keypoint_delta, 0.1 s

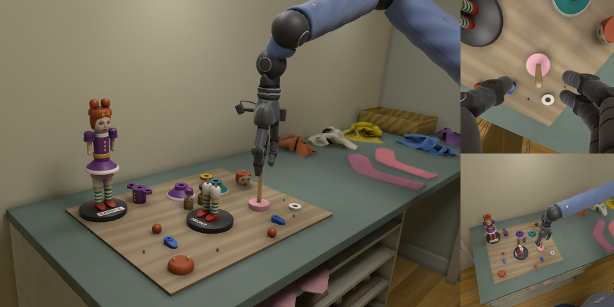R 109 346 1049, 0 100 0, 29 0 96, 68, tips 0 -46 177, 15 44 178, -15 45 178. Camera 488, 2 30 95, 100 -6 0

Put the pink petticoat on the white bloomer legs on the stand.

R500545500499500496502500504t500499500i500500500m500500500
